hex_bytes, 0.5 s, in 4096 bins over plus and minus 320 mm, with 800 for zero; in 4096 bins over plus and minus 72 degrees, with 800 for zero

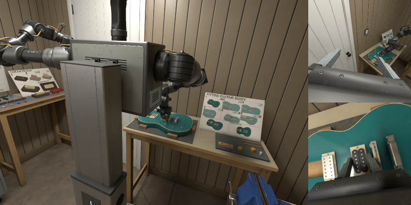R 118 498 1090, 18 86 48, 93 1 -36, 45. L -519 -12 1138, 84 29 46, 40 25 -88, 110. Base. Camera 1422, 2 33 94, 100 -6 0

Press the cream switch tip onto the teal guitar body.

8088017F77FD8007FF73F800800800800800800000800800800
